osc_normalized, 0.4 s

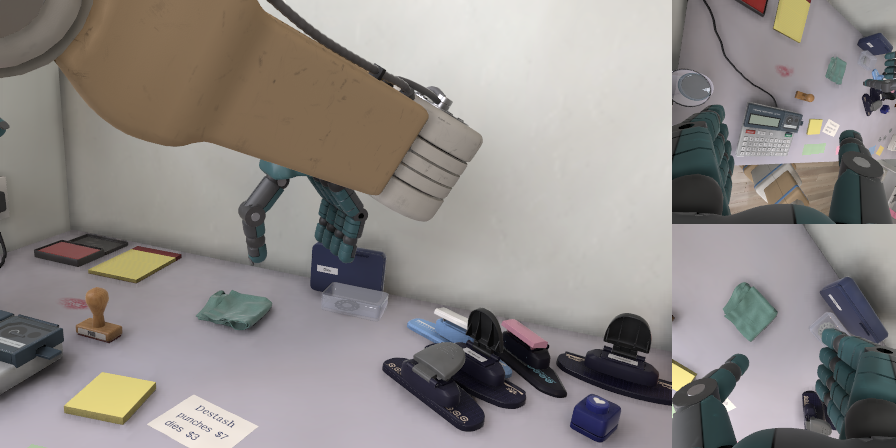R 471 -600 139, 5 -2 -100, 4 -100 2, 103, tips 0 -66 181, 43 63 184, 14 63 184, -14 63 184, -43 63 184. L 598 -119 270, -15 -40 -90, -40 -81 42, 156, tips 0 97 180, 43 -93 183, 14 -93 183, -14 -93 183, -43 -93 183. Camera -293 -282 426, 86 -43 -29, -43 -90 7

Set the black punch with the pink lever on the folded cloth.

[-0.269, -0.332, 0.142, 0.041, 0.035, -0.713, -0.33, 0.000, 0.000, 0.000, 0.000, 0.000, 0.000, 0.000, 0.000, 0.000, 0.000, 0.000, 0.000, 0.000, 0.000, 0.000, 0.000, 0.000, 0.000, 0.000, 0.000, 0.000, -1.00, 0.000, 0.000, 0.000, 0.000, 0.000, 0.000, 0.000, 0.000, 0.000, 0.000, 0.000, 0.000, 0.000, 0.000, 0.000]
